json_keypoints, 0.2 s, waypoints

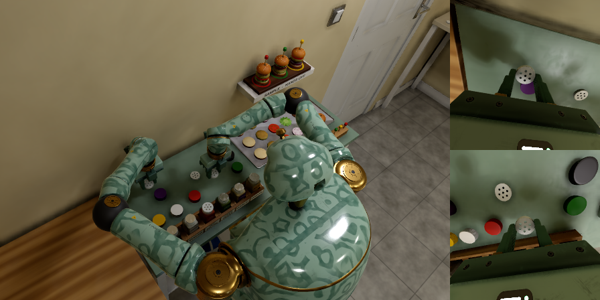R 446 -60 78, 1 0 -100, 0 -100 0, 38. L 559 160 53, 1 0 -100, 0 -100 0, 38. Base. Camera -96 442 1144, 44 -44 -78, -62 -78 9
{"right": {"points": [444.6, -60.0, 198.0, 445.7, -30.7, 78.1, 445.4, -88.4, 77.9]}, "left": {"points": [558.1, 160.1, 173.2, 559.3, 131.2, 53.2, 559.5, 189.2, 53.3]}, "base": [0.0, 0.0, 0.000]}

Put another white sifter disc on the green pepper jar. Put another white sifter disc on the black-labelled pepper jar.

{"right": {"points": [390.8, -32.7, 229.5, 390.7, -6.3, 109.6, 390.5, -58.3, 109.4]}, "left": {"points": [496.3, 173.2, 213.7, 496.4, 147.2, 93.7, 496.6, 199.2, 93.7]}, "base": [0.1, 0.0, 0.000]}
